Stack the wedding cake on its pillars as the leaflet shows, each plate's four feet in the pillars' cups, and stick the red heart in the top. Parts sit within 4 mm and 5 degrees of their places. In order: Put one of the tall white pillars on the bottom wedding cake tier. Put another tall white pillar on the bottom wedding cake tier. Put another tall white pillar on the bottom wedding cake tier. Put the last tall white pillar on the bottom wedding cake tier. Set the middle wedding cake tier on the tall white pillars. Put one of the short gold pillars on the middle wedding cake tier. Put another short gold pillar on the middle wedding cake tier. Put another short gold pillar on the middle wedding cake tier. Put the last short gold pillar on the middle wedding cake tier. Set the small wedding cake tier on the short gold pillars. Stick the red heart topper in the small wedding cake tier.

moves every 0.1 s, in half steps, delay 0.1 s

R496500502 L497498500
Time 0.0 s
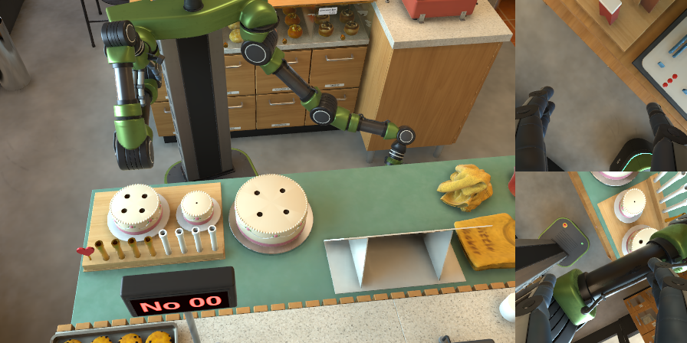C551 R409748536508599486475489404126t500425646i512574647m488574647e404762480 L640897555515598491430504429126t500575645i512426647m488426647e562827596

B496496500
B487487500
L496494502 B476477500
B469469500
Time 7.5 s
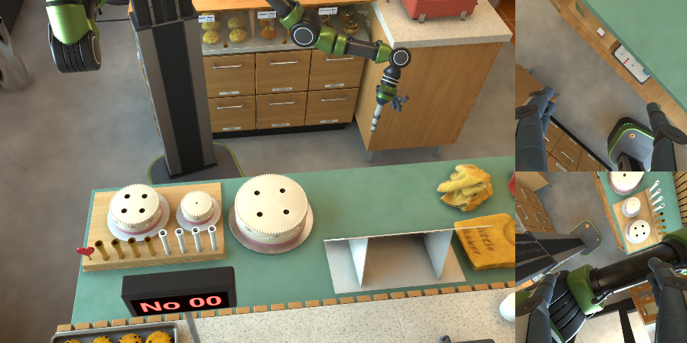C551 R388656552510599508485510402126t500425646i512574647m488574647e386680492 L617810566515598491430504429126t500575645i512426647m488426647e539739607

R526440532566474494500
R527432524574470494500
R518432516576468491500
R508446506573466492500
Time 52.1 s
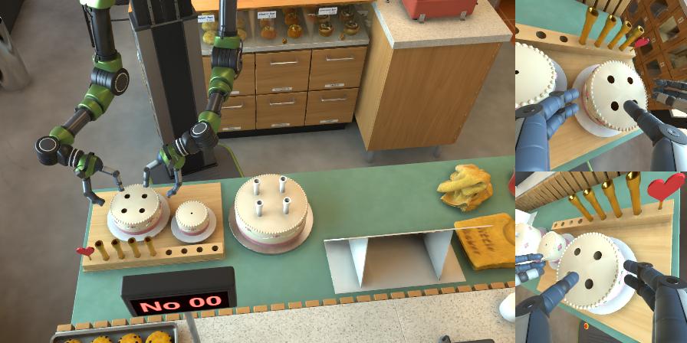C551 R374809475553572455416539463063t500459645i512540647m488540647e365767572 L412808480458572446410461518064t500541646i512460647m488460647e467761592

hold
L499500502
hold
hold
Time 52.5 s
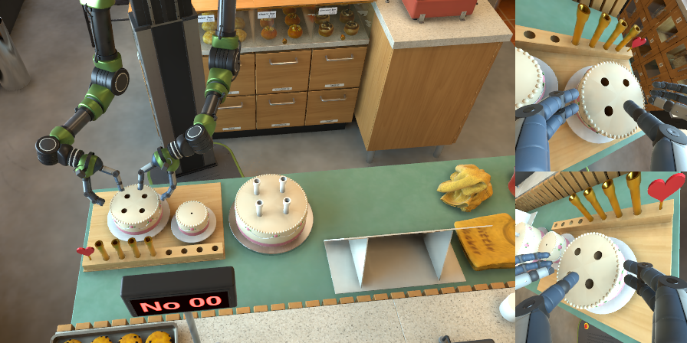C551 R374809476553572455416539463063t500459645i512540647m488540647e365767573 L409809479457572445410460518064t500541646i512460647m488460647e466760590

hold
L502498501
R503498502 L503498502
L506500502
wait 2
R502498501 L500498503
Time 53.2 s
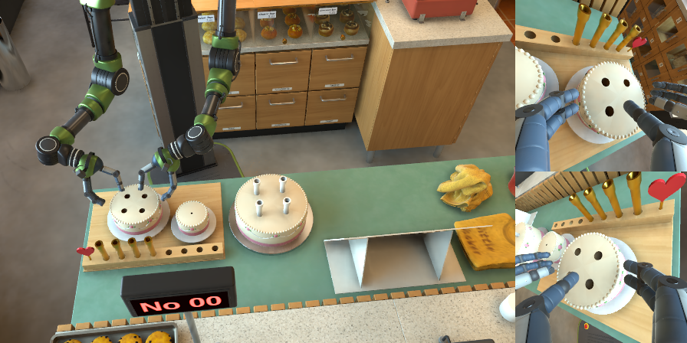C551 R374809476553572455416539463063t500459645i512540647m488540647e365767573 L409809479457572445410460518064t500541646i512460647m488460647e466760590

hold
hold
R502510504 L500510503
R502524504 L500524503
R505548504 L498546503
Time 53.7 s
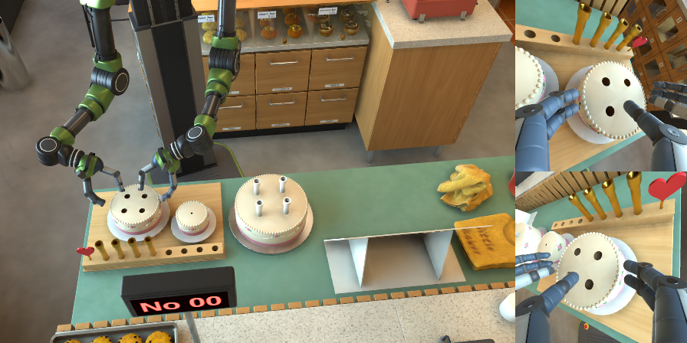C551 R374810475553572455416540463063t500459645i512540647m488540647e365767572 L409810479457572445410460518064t500541646i512460647m488460647e466760590

R510562503 L493558500
R519552504 L483550500
R528530506 L474530498
R531512505 L470512500
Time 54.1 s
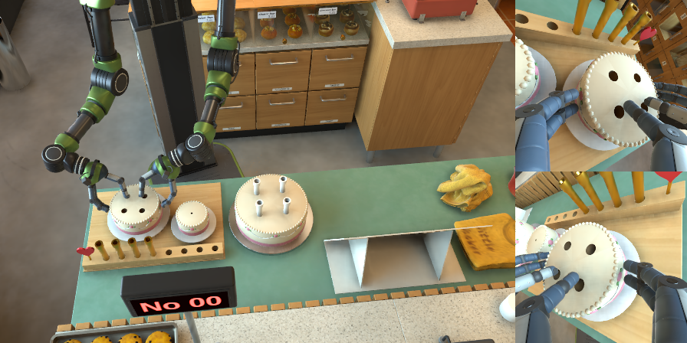C551 R376819476553572455416540463063t500459645i512540647m488540647e365767572 L407819479457572445410460518064t500541646i512460647m488460647e465759587

R530502507 L474502501
R522500507m500498500 L480500503
Rm500494500 L486500502
R513496502i500492500m500491500 L490494500i500508501m500507501
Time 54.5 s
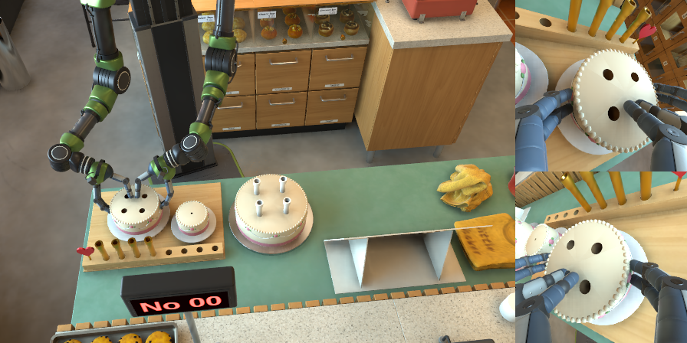C551 R380819476552572454415538464071t500459645i512547647m488548646e366767573 L404819478458572445409461518071t500541646i512453646m488454646e464758585

R510486503i500490500m500488500 L492484501i500510501m500510501
R510464503i500488500m500487500 L493462502i500512501m500511501
R510440503i500487500m500485500 L496438502i500514500m500514500
R516412505i500485499m500483499 L502410504498502503500i500517500m500516500
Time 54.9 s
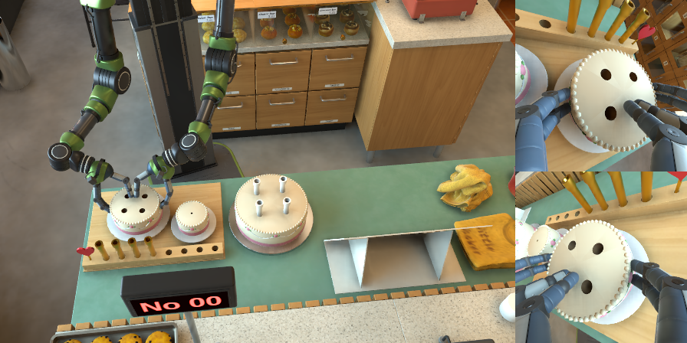C551 R380817476552572455415539464072t500459645i512548647m488549646e367767574 L404817478459573445409461517073t500541646i512451647m488451647e464759586

R524396508500496497500i500484499m500481499 L508392506i500519499m500518499
R537390507i500483499m500480499 L520386507i500520499m500519499
R551390505i500482499m500479499 L532386504499500502500i500521498m500520498
R566396504500494497500i500481498m500477498 L548394503i500522498m500521498
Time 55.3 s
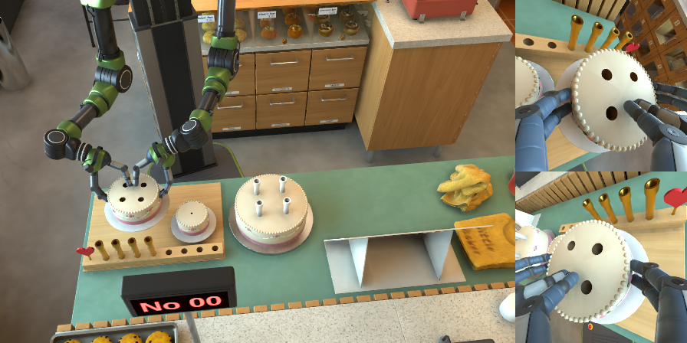C551 R384798476552573455415539464071t500459645i512546646m488547646e368767577 L408798479459572445409461517071t500541646i512453647m488453647e466761591

R579402503i500480498m500476498 L560400502499500502500i500523497m500522498
R591412504498494496500i500479498m500475497 L572408503498500503500i500523497m500522498
R601420504498494496500i500479498m500475497 L578416505i500523497m500522498
R610430506i500478498m500474497 L585428505498500503500i500523497m500523497
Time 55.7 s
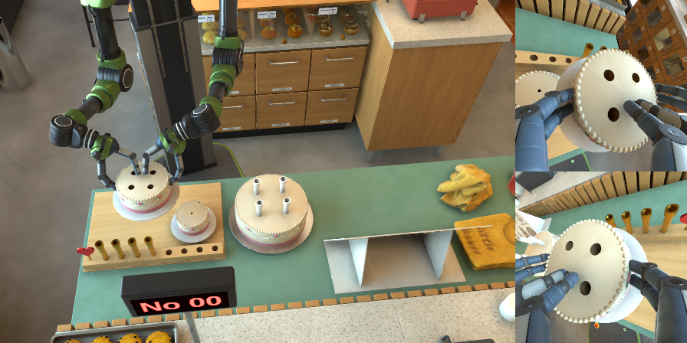C551 R394785475552573456415538463069t500459645i512544646m488545646e369767577 L419785478460572444409461515068t500541646i512456646m488456647e469762592

R615436505498494496500i500478498m500474497 L588436505i500524497m500523497
R620444506499492494500i500478498m500473497 L592444506i500524497m500524497
R622452505i500478498 L595450505499502502500i500525497m500524497
R627458506i500477498m500472496 L598458505499500502500
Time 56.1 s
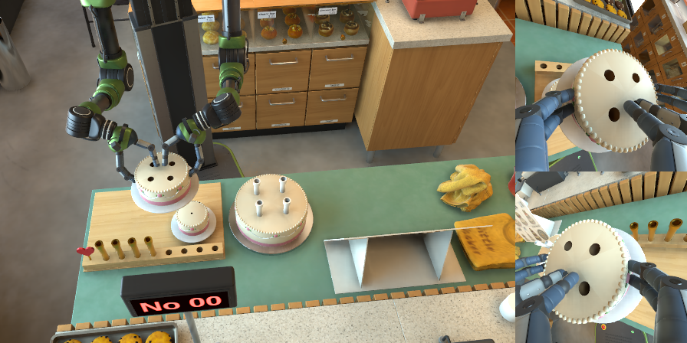C551 R411776475553573457416538462067t500459645i512543646m488544646e370767576 L437775479461572443409461514067t500541646i512457646m488457646e473762592

R628464507498492496500m500472496 L599464503i500526497m500525497
R628468507i500477497 L599470503499500504500
R631472507i500477497m500472495 L599472503i500526497m500526497
R631476507499494494500i500476497m500471495 L601478504i500526496m500526496
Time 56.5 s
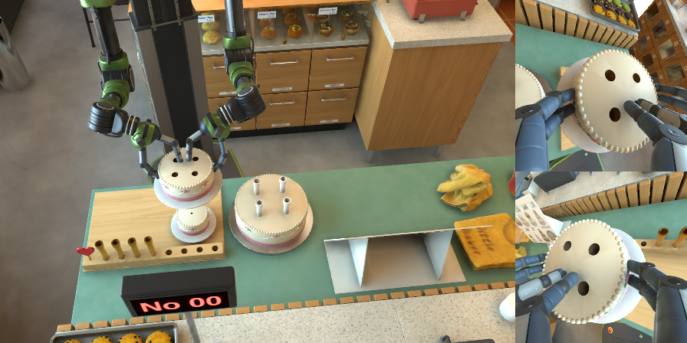C551 R430771475553573457416538461066t500459645i512542647m488543647e372767573 L456770479462573443408461512066t500541646i512458646m488458646e479761591

R633480508499492494500 L601482504498502503500i500526496
R633484508m500470495 L599486503i500526496
R633486508499492494500i500476497 L599488503498502503500i500527496m500526496
R633490508 L599492503
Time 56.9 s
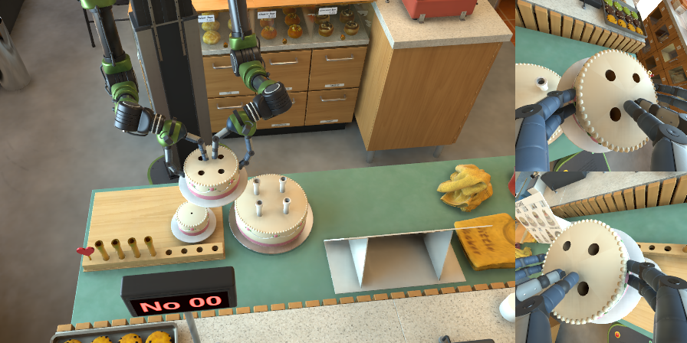C551 R453769474554573458417538459065t500459645i512541647m488542647e378765566 L479768479463572442408461511065t500541646i512459646m488459646e487759588

R633492508i500476496m500470494 L599496503499502502500
R633496508499492494500 L598500502499500502500i500527496m500526496
R633498508i500475496m500469494 L598502502
R632502510 L595508502
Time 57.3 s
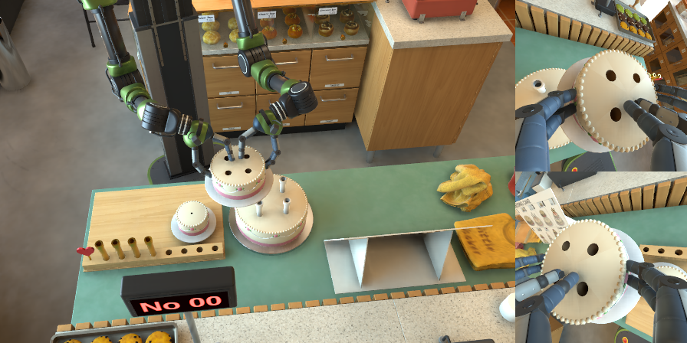C551 R470769474554573459417538458065t500459645i512541646m488541646e383764562 L496768479464573441408462509065t500541646i512459646m488459646e493757585

R627506509499494494500 L590510502i500527496m500526496
R615508509 L578514502499502504500
R597510509 L560516502
R569510511m500469494 L534518500
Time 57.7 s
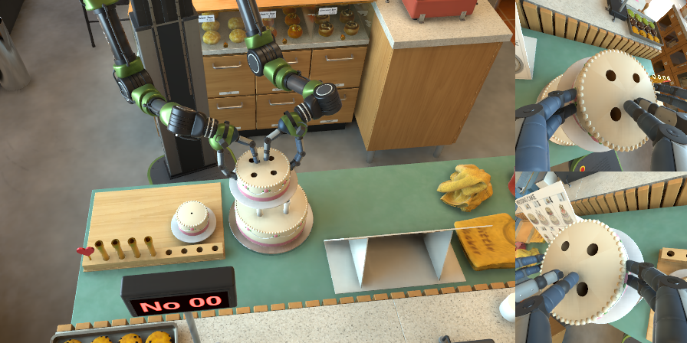C551 R490772474555573459418538457064t500459645i512540647m488541646e393760556 L516771479464572441408461508064t500541646i512460647m488460647e503752582

R546508511 L510516500
R527502510 L491510499m500526495
hold
hold
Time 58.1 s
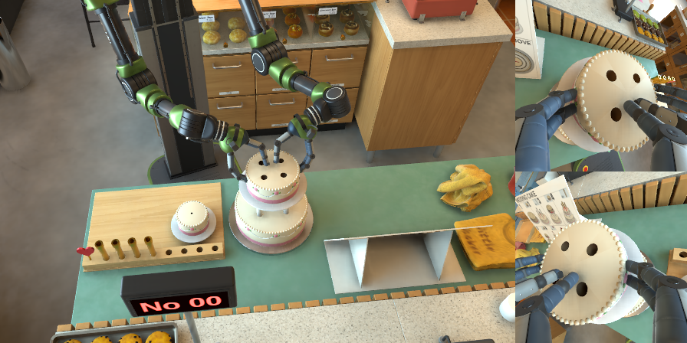C551 R494775474555573459418538457064t500459645i512540647m488540647e395760555 L521774479465572441408461508064t500541646i512460647m488460646e505750581

Li500526495
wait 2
R514500508502496497500 L477508498501506506500
R514510508504496498500 L475520497502508507500m500525496
R515520506506498499500i500477496 L475530494504508508500
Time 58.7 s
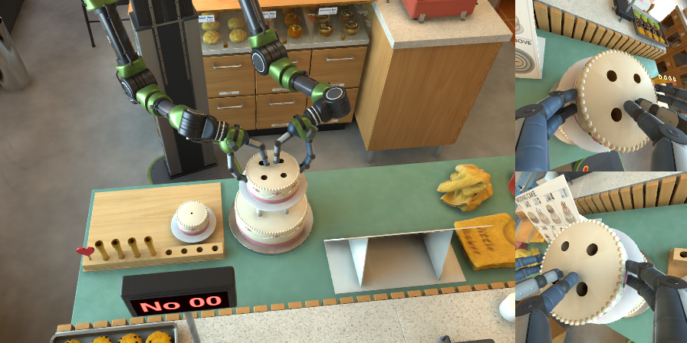C551 R494775474555573459418538457064t500459645i512540647m488540647e395760555 L521774479465573441408461507063t500541646i512461646m488460646e506750581

R515522506504498501500 L475534494503508510500
R514520508 L476530495i500525496
R516516509m500469493 L477526498
R516512509 L476520499
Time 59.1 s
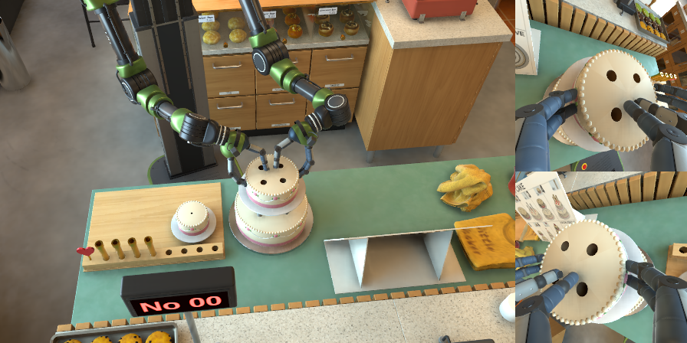C551 R494781474552576461416537459064t500459645i512540647m488540647e395759555 L520780479462573444409458508064t500541646i512461646m488460646e507749579

R516508509 L476516499
R516504509 L476510499i500524496
Rt500499500
hold
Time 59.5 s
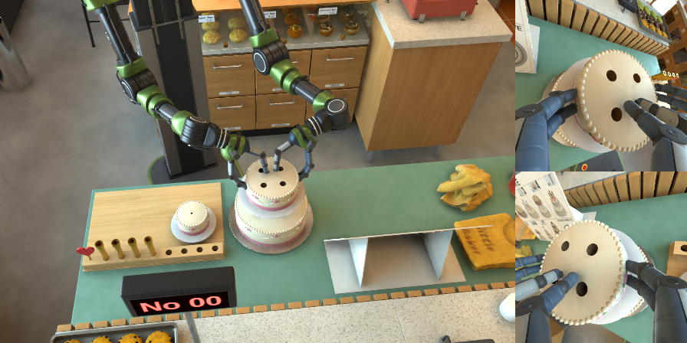C551 R494784474552576461416536459064t500459645i512540646m488540646e395760555 L521783479461573444409458508064t500541646i512460647m488460646e507749579

Ri500478496
Rm500470494 Lm500524497
R516494509
R510494507t500501500 L480500500
R498494506 L489500502
R490484503i500479497 L500494503499504504500i500523496
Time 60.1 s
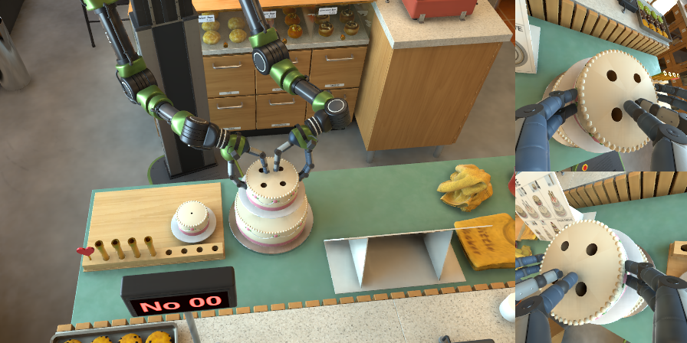C551 R493784474552576461416537459064t500458645i512539646m488539646e395760555 L521783479462573443409459508063t500541646i512461646m488461646e507749579

R482466501501496496500i500481497 L509480504
R469452492500502497500t500503501i500485498m500476495 L517460515499502502500i500518497m500518497
R447446481499512502500i500490498m500481495 L524440528496498495500i500513497m500514497
R424462469497524508500t500501500i500497499m500489497 L537444552496494485500i500507498m500508498
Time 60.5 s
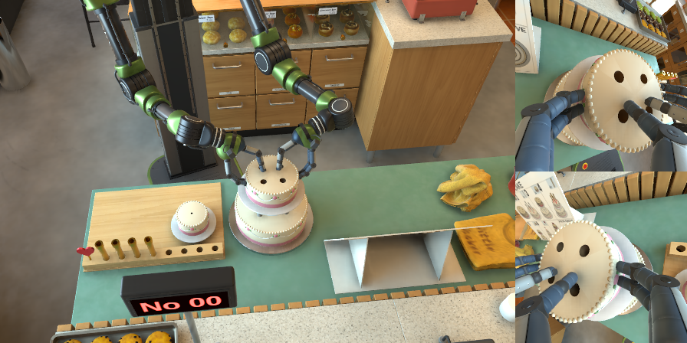C551 R490781473553575461417538459050t500459645i512526645m488525645e393760555 L523782479460573444410457509052t500541646i512473645m488472646e509748579

R402488458495534514500i500511502m500506502 L553470576496488475500i500493501m500494500
R392512451494540515500i500517503m500521505 L566498593495484469500i500483503m500483502
R396524449494544515500t500499500i500516502m500523504 L571516599493482465500i500482503m500482502
R399528451494546518500m500518502 L571526599493480462500m500487502
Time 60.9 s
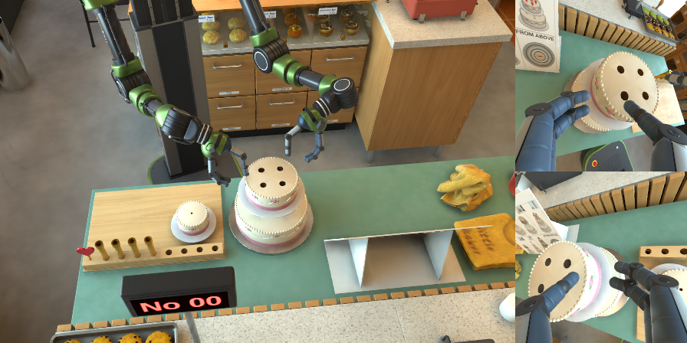C551 R475777467541577452409531473050t500460646i512530646m488522645e389762558 L532775490473575440405469504051t500541646i512473645m488474645e507753587

R404528455494546518500 L568532600493480462500m500493501
R406530456494546518500i500502500 L565538594493482465500i500497500
R409530456493546517500 L557540584495484469500
R409530456493546517500 L544538565497488478500
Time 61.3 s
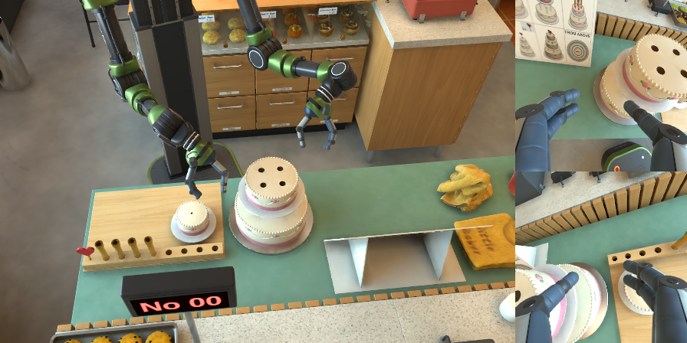C551 R456783457516579440402520501064t500459646i512539647m488540647e385764562 L546782509499575434401492493064t500541646i512461647m488461647e500761603

R409532456493546517500 L529534541
R409534456494546518500 L515524523
R410538454494546518500
R407540452494544518500 L499504504501498498500
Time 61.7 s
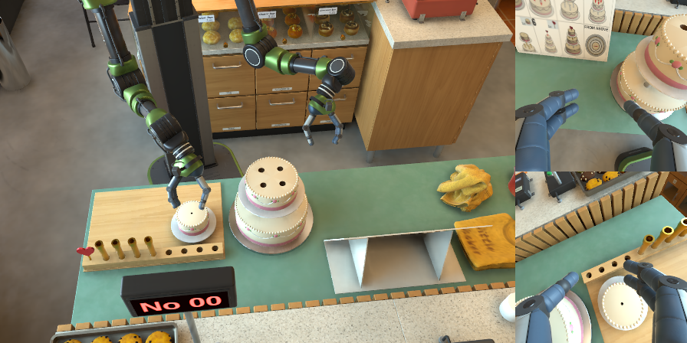C551 R440789449491577437404511527064t500459646i512539647m488540647e384764561 L552787516507574433401499489064t500541646i512460647m488460647e498762606

R402544451493544517500
R401546452493542517500
R405546453494540515500
R420542461496530512500
